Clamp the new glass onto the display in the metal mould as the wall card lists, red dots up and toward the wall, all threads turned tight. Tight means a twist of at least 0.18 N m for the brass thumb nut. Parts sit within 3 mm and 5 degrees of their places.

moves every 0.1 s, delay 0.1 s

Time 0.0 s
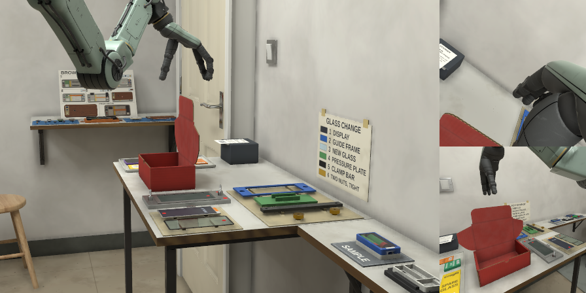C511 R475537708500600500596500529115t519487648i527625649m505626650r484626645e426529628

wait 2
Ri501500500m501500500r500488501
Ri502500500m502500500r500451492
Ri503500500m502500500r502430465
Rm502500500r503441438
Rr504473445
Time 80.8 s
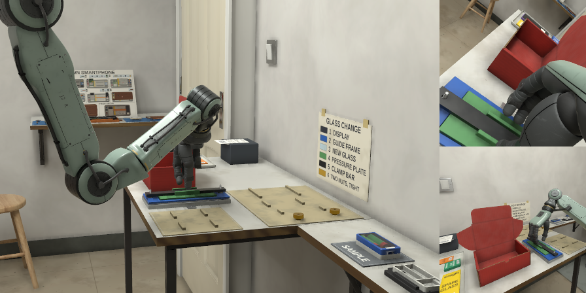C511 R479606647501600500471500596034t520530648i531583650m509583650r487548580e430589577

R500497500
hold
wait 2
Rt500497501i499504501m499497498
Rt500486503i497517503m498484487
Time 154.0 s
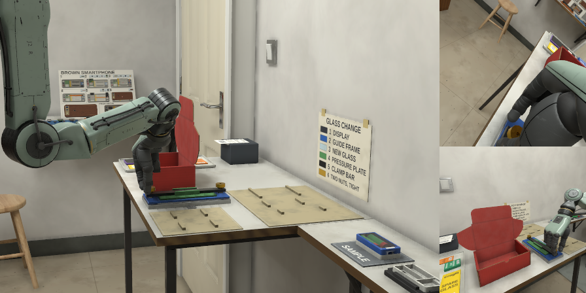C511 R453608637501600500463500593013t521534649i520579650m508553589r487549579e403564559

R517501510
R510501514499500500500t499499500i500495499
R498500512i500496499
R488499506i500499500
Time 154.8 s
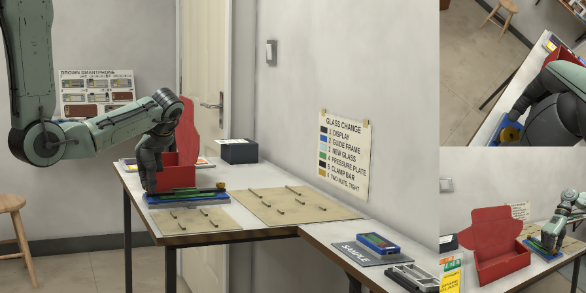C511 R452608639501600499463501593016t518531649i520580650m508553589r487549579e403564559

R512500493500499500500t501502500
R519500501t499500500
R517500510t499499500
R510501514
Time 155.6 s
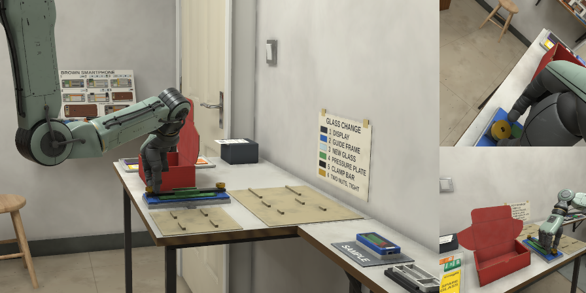C511 R456608642501600499461501592018t516529649i520579650m508553589r487549579e406564561

R490500487t505506500
R501500488t504506500
R512500493t501501500
R519500501500499500500
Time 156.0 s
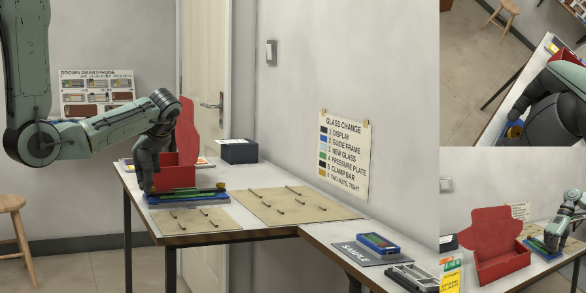C511 R453608637500600499461501592013t521534649i521580650m508553589r487549579e403564559

R517500510t499499500
R510501514i499495499
R497500512i499495499
R487499507500500500500i500498500
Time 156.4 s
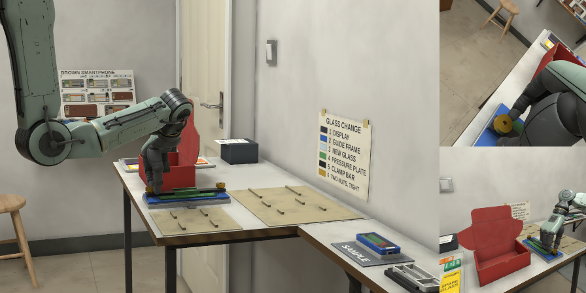C511 R459608641500600499461501592014t520533649i520580650m508553589r487549579e408564563

R482500497i500500501
R482500490i500501500
R490500487t504506499
R502500487t503506499
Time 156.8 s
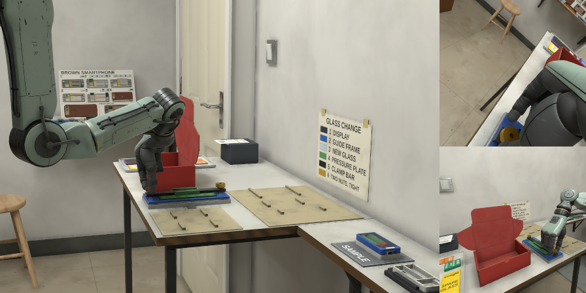C511 R452608639501600499460501592016t519531649i520579650m508553589r487549579e403564559

R513501493500499500500t501501500
R518500502t500499500
R516500510
R510500514i499495499
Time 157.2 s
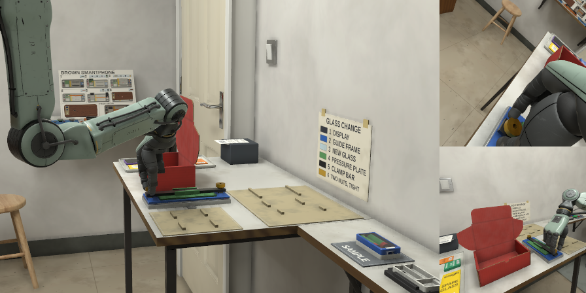C511 R457608638500600500460500591016t520533649i520584650m508553589r487549579e407564562

R497500512i500495499
R487500507500500500500i500498500
R482500497i500500501
R482500490t503504500
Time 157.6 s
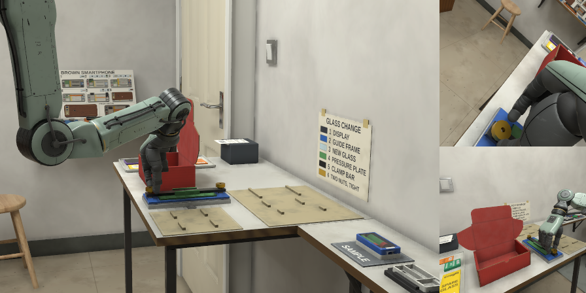C511 R456608642501600499460501591019t516528649i520579650m508553589r487549579e406564562

R490501487t504506500
R502500488t502506499
R513500493500499500500t500501500
R519500502i500500499
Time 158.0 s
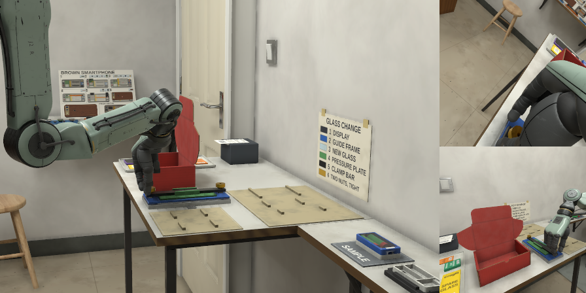C511 R453608637501600500459501591013t520534649i520580651m508553589r487549579e404564560

R516500510
R510500514i500495499
R497500511i500496499
R487500506
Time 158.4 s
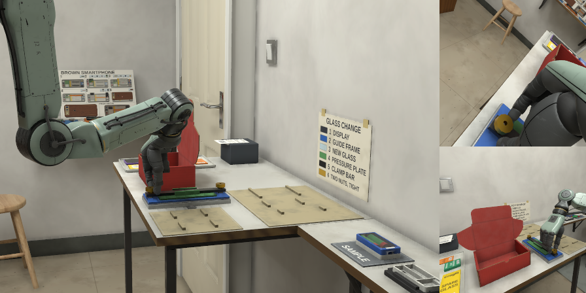C511 R459608641500600499459501591014t520533649i520580650m508553589r487549579e409564563

R482500498i499500500
R482500490i500501500
R490501487t505506499
R502500488t503505499
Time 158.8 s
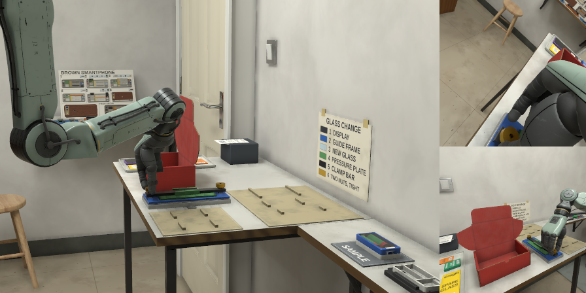C511 R452608639501600499459501591016t519531649i520580650m508553589r487549579e403564559

R513500494500499501500t501501500
R519500502t499500500
R516500510t499499500
R511500514i499495500
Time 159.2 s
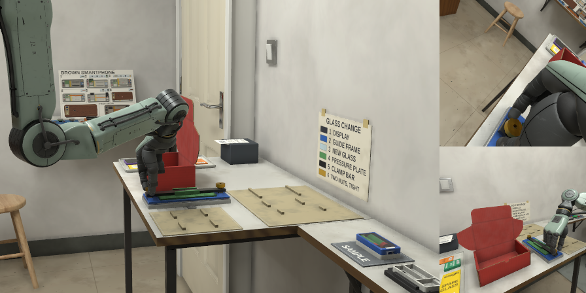C511 R457608638500600500458500591016t520533649i521584650m508553589r487549579e408564562

R505500509
hold
Ri500500499
Ri500501500
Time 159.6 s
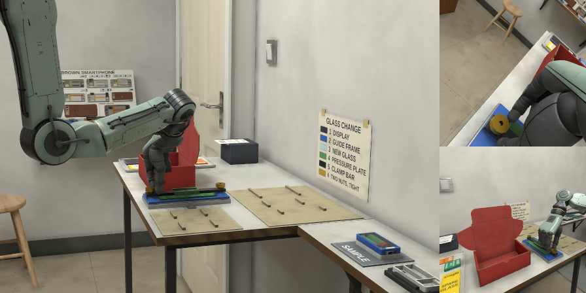C511 R459608641500600499458501591014t520533649i520579650m508553589r487549579e410564564

R499500501i500501500
R493500503500499500500
R486500503500498500500
R482500497500498500500
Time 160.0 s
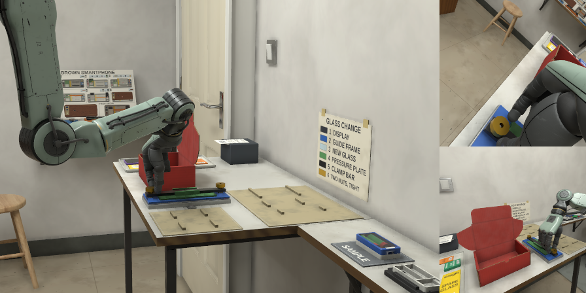C511 R457608642500600499457501590015t518531649i520580650m508553589r487549579e408564563

R482500489500498500500
R491501486500498500500t505506500
R503501487500498500500t504506499
R514500495t501502500
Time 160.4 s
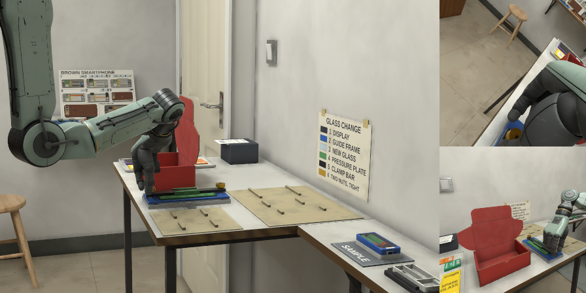C511 R452608637501600499454501589014t520532649i520580650m508553589r487549579e404564560

R519500503500498501500t499500500
R516500511
R509500515500499500500t499499500i500495499
R496500512500498499500i500495499
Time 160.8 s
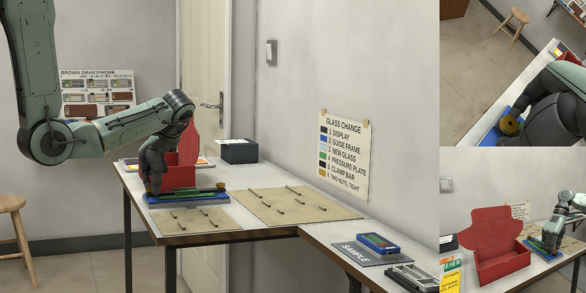C511 R458608640500600500452500588014t520533649i520582650m508553589r487549579e411564565

R486500505500498499500i500498500
R482500496500498500500i499500500
R484500488i500501500
R492500486500499500500t504506499
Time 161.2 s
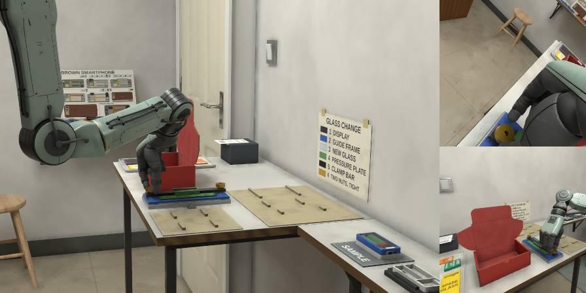C511 R453608640500600500449501586019t516528649i520579650m508553589r487549579e407564562

R504500488500498500500t503506499
R513501495500498501500t501501500
R518500504500498501500
R515500512
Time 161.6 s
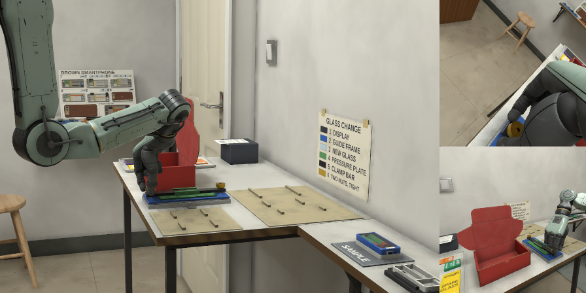C511 R455609637500600500447500585015t520534648i521582650m508553589r487549579e409564564

R508500516499499499500i500495499
R496500512500498499500
R486500504500498500500
R483499494500498500500
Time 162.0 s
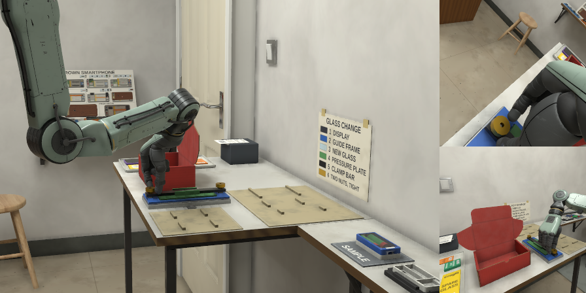C511 R457609642500600499445501583015t519532649i521579650m508553589r487549579e412564566

R484500487i499500501
R493500485500499500500t503506499
R504500488500498500500t502506499
R514500497t500501500
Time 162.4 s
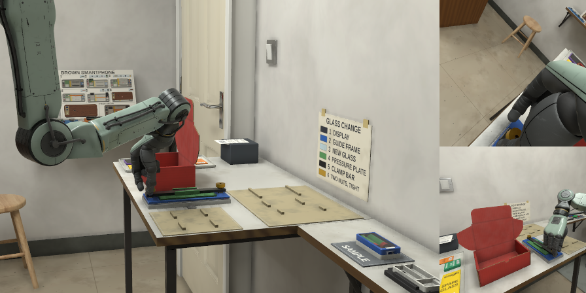C511 R453608637501600500443501582014t520533649i520580651m508553589r487549579e408564563

R518500506500498501500i500500499
R514500512500498500500i500499499
R507500515
R495500511500498500500i501495499
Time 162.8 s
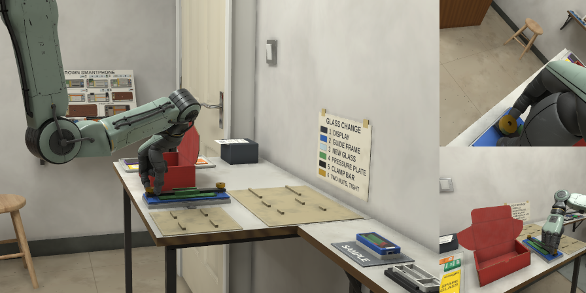C511 R458609640500600500440500580015t520533649i520581650m508553589r487549579e414563567

R485500504500498500500i500498500
R483500494500498500500i500499500
R485500486i500501500
R494500485500499500500t505506499
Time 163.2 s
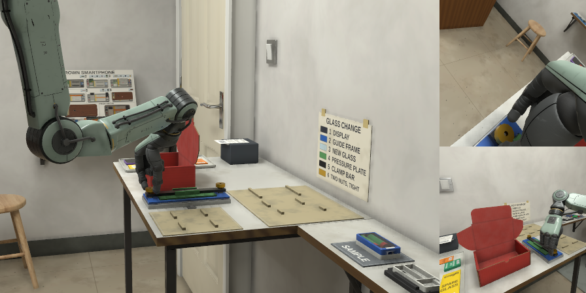C511 R453608640500600499438501578018t517528649i521579650m508553589r487549579e410564565

R505500488500498500500t504506499
R514500497t501501500
R518500507500498500500t499499500
R513500514500498500500
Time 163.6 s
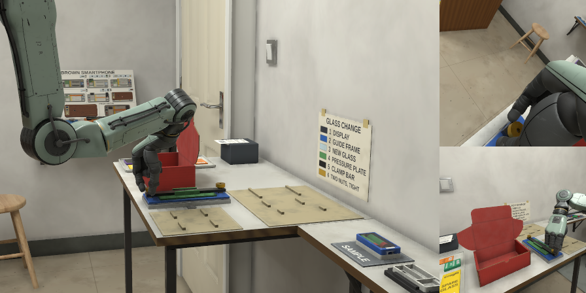C511 R456608637500600500436500577015t521534649i521582650m508553589r487549579e413564566

R505500516500499500500i499495499
R494500510500499500500i499495499
R486500502500498500500i500499500
R484500493500498500500
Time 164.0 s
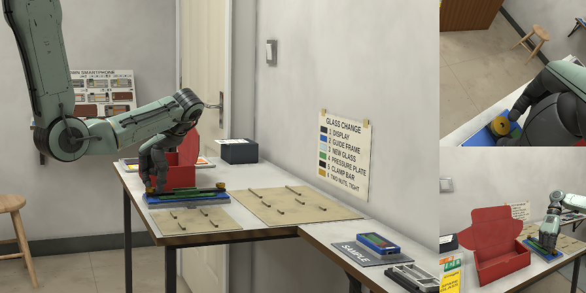C511 R456609642500600500434500575015t519531649i520579650m508553589r487549579e414563568

R486500486500498500500t502503500
R495500485500498500500t503506499
R506500488t503506499
R514500498500498500500t501502500
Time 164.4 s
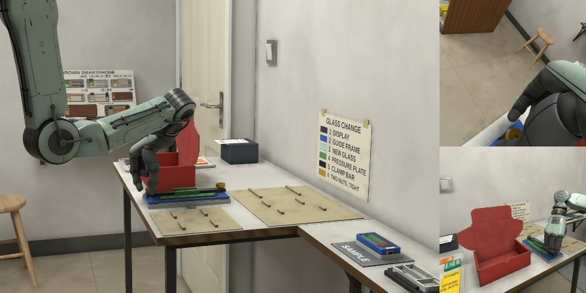C511 R453608637501600500432501573014t519533648i521580650m508553589r487549579e411564565

R517500508t500500501
R512500515500498500500
R506500516500498500500t499499500
R497500506500494500500i499496500
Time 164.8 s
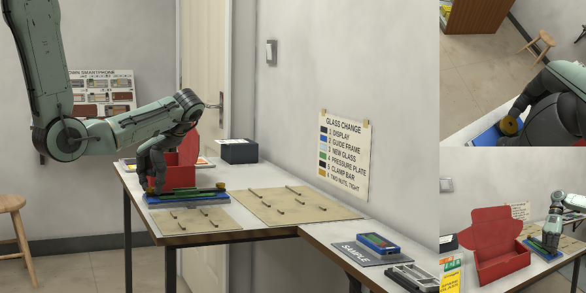C511 R458608641500600500429500571014t520533649i521581650m508553589r487549579e417563570

R491500495500489500500i500499500
R492501493500487500500
R496502495500487500500
R500502499500492500500
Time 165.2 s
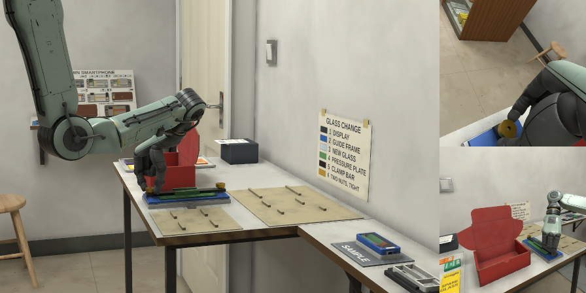C511 R455609639500600500419500558014t519533649i521579650m508553589r487549579e418563572

hold
R499500500
R499499499
hold
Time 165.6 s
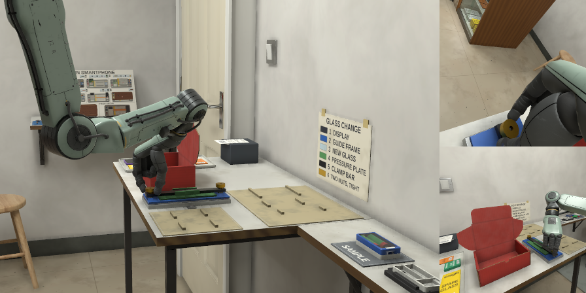C511 R455609639500600500416500554014t519533649i521579650m508553589r487549579e419562572

hold
Rt500503500i500497500
Rt500507500i500493500
R500500500t500510500i501490500
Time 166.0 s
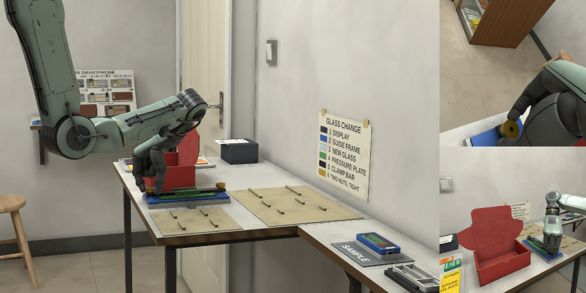C511 R455609639500600500416500555012t519534649i521578650m508553589r487549579e419562572

R500500500500502500500t500501500i500499500
R500501500500510500500t501510497i501490497m500500498r500500499
R500501500500519500500t502520493i503481493m500499496r500500496
R501500500500523500500t504528490i505475490
